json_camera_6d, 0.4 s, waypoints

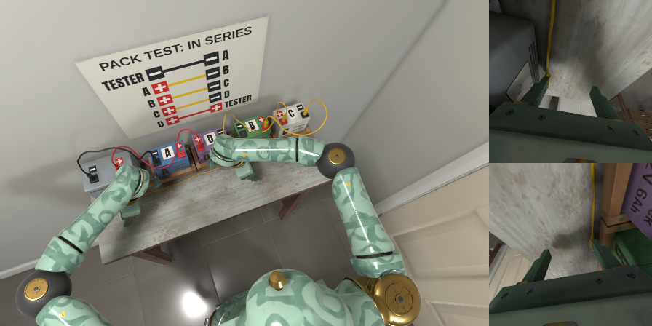R 24 14 956, 36 24 90, -34 -87 36, 78. L -380 152 884, -41 50 76, 36 86 -37, 78. Base. Camera 922, 4 -40 -92
{"right": {"position": [0.024, 0.014, 0.956], "rotation": [-0.868, 0.438, 0.235, -0.339, -0.867, 0.364], "gripper": 0.078}, "left": {"position": [-0.380, 0.152, 0.884], "rotation": [0.836, -0.120, 0.536, 0.359, 0.857, -0.369], "gripper": 0.078}, "base": [0.000, 0.000, 0.000]}

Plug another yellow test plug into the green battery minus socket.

{"right": {"position": [0.020, 0.021, 0.976], "rotation": [-0.871, 0.435, 0.230, -0.339, -0.869, 0.359], "gripper": 0.078}, "left": {"position": [-0.380, 0.157, 0.904], "rotation": [0.836, -0.128, 0.534, 0.364, 0.857, -0.365], "gripper": 0.078}, "base": [0.000, 0.000, -0.001]}
